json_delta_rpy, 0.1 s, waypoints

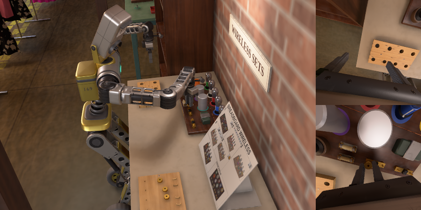R 479 -49 79, 0 -1 -100, 50 -86 0, 22. L 290 370 192, 0 0 -100, 0 -100 0, 110. Base. Camera 241 -1636 1216, 3 82 -58, 99 -9 -7

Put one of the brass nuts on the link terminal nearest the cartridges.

{"right": {"position": {"x": -0.7, "y": -1.3, "z": -5.1}, "rotation": {"roll": 0.0, "pitch": 0.2, "yaw": -0.5}, "grip": 0.11}, "left": {"position": {"x": 0.8, "y": -0.3, "z": -0.1}}, "base": {"forward": 0.6, "left": 0.0, "turn_left": 0.0}}
